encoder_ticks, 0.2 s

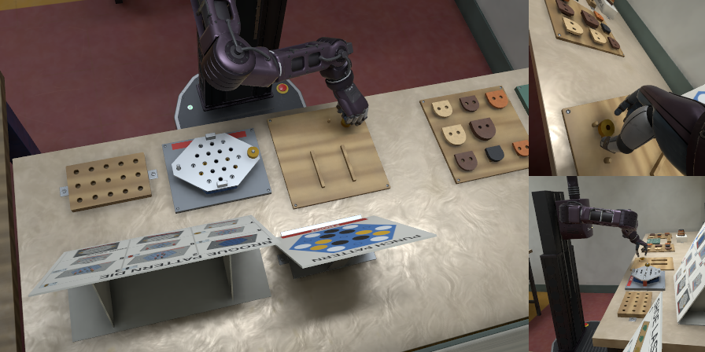R joints 82 8 -110 110 36 -66 86, 415 129 843, 0 0 -100, 84 54 0, 26, tips 12 13 105, 13 66 106, 5 37 63, -9 34 56, -18 33 51. Torso joints 644. Base. Camera 964 -362 1908, -38 20 -90, 29 95 9
2982,2145,800,3296,2458,1296,3027,26,12,13,105,13,66,106,5,37,63,-9,34,56,-18,33,51,644,0,0,2048

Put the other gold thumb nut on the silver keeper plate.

2979,2145,798,3294,2455,1298,3027,26,12,13,105,13,66,106,5,37,63,-9,34,56,-18,33,51,644,0,0,2048
